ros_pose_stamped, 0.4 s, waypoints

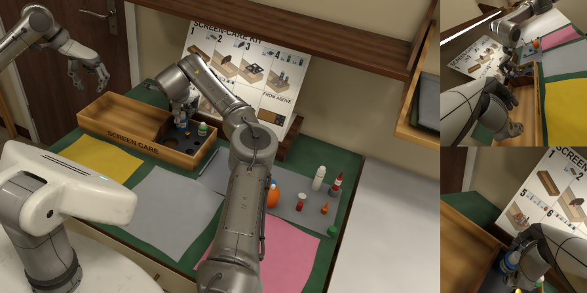R 743 153 86, 1 2 -100, 100 0 1, 47, tips 13 19 134, 26 83 136, 6 82 135, -11 44 68. L 621 411 190, -1 0 -100, -50 86 0, 35, tips 14 -25 134, 25 -76 135, 7 -76 135, -11 -43 71. Base. Camera -114 -281 800, 72 24 -65, 39 -92 9
right_pose: {position: {x: 0.7430, y: 0.1528, z: 0.0861}, orientation: {x: -0.708, y: -0.706, z: -0.012, w: 0.005}}
right_gripper: {position: 0.0466}
right_thumb: {thumb_x: 0.0135, thumb_y: 0.0195, thumb_z: 0.1340}
right_index: {index_x: 0.0260, index_y: 0.0825, index_z: 0.1358}
right_middle: {middle_x: 0.0062, middle_y: 0.0820, middle_z: 0.1350}
right_ring: {ring_x: -0.0106, ring_y: 0.0442, ring_z: 0.0683}
left_pose: {position: {x: 0.6209, y: 0.4111, z: 0.1896}, orientation: {x: 0.261, y: -0.965, z: 0.001, w: 0.003}}
left_gripper: {position: 0.0350}
left_thumb: {thumb_x: 0.0144, thumb_y: -0.0251, thumb_z: 0.1344}
left_index: {index_x: 0.0254, index_y: -0.0764, index_z: 0.1355}
left_middle: {middle_x: 0.0069, middle_y: -0.0764, middle_z: 0.1354}
left_ring: {ring_x: -0.0107, ring_y: -0.0435, ring_z: 0.0713}
base: {forward: 0.0000, left: 0.0000, turn_left: 0.000}

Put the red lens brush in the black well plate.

right_pose: {position: {x: 0.7433, y: 0.1529, z: 0.0930}, orientation: {x: -0.708, y: -0.707, z: -0.010, w: 0.003}}
right_gripper: {position: 0.0465}
right_thumb: {thumb_x: 0.0137, thumb_y: 0.0196, thumb_z: 0.1341}
right_index: {index_x: 0.0260, index_y: 0.0823, index_z: 0.1358}
right_middle: {middle_x: 0.0072, middle_y: 0.0820, middle_z: 0.1350}
right_ring: {ring_x: -0.0106, ring_y: 0.0439, ring_z: 0.0702}
left_pose: {position: {x: 0.6208, y: 0.4111, z: 0.1899}, orientation: {x: 0.261, y: -0.965, z: 0.001, w: 0.003}}
left_gripper: {position: 0.0351}
left_thumb: {thumb_x: 0.0141, thumb_y: -0.0249, thumb_z: 0.1344}
left_index: {index_x: 0.0256, index_y: -0.0762, index_z: 0.1355}
left_middle: {middle_x: 0.0071, middle_y: -0.0764, middle_z: 0.1355}
left_ring: {ring_x: -0.0107, ring_y: -0.0435, ring_z: 0.0714}
base: {forward: -0.0001, left: 0.0000, turn_left: 0.000}
